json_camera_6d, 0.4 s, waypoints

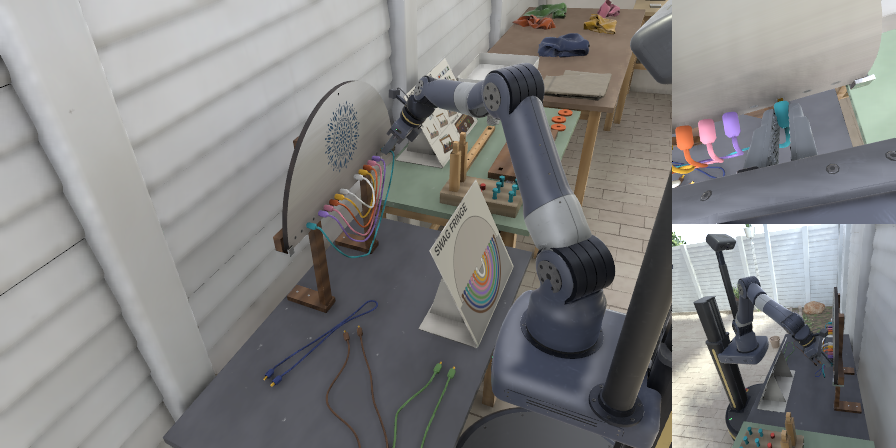R 150 -220 1501, -42 54 72, 50 -53 69, 13. Base. Camera 1040, -10 -81 -57
{"arm": {"position": [0.150, -0.220, 1.501], "rotation": [-0.758, -0.651, 0.044, 0.495, -0.530, 0.689], "gripper": 0.013}, "base": [0.000, 0.000, 0.000]}

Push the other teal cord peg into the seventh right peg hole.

{"arm": {"position": [0.140, -0.223, 1.505], "rotation": [-0.752, -0.658, 0.034, 0.496, -0.531, 0.687], "gripper": 0.000}, "base": [0.000, 0.000, 0.000]}
